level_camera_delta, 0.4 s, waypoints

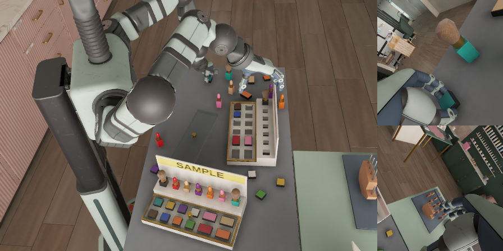R 118 670 758, 0 100 0, 99 0 17, 81, tips 13 -10 103, 18 89 104, 3 90 105, -11 90 102. L -23 1104 1332, 0 100 0, -34 0 -94, 26, tips 13 -19 105, 20 -58 105, 5 -58 105, -8 -34 55. Base. Camera 1120, -8 72 69, 99 10 0

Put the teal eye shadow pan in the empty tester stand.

R500500500 L500494500500500500483t501488497i500503499m500505498r500500497 B500500500
